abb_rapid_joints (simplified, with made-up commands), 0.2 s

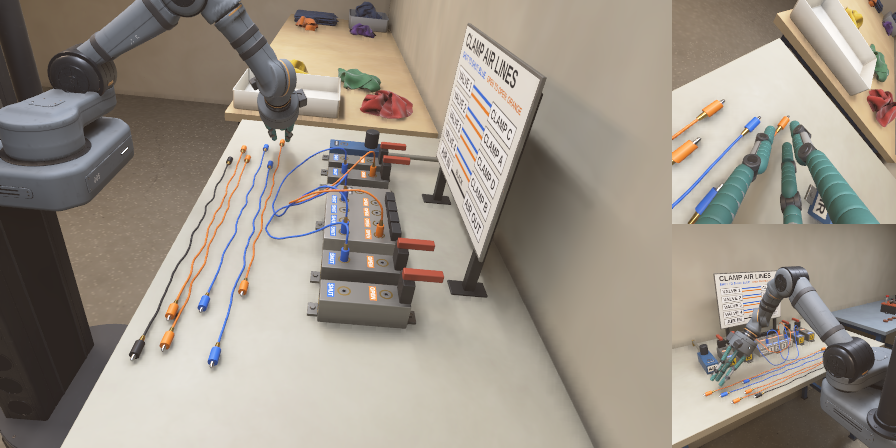R joints -84 79 45 96 41 64 -56, 468 398 874, -3 70 -71, 0 71 70, 28. Torso joints 685. Base. Camera 602 -795 1362, 3 84 -54, 100 2 10
MoveAbsJ [-84.2,79.3,44.6,96.1,41.2,64.5,-55.6], v10, fine, tool0;
g_MoveTo 28.0;
Set_torso [685.0];
Set_base [0.0,0.0,0.0];

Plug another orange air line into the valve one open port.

MoveAbsJ [-84.9,78.0,45.8,95.2,42.9,62.9,-54.6], v80, fine, tool0;
Set_base [0.0,-0.1,0.0];
